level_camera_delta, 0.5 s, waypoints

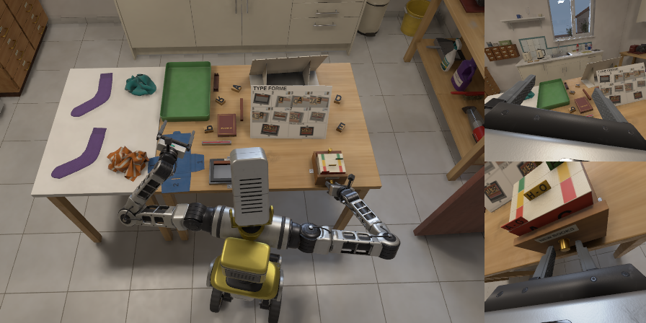R 443 1608 856, -19 67 72, 97 25 2, 39. L -268 1204 903, 18 7 98, 92 33 -20, 110. Base. Camera 1651, 0 85 53, 100 0 0

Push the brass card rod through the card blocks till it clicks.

R500499496499500500507 L500500500 B500500500
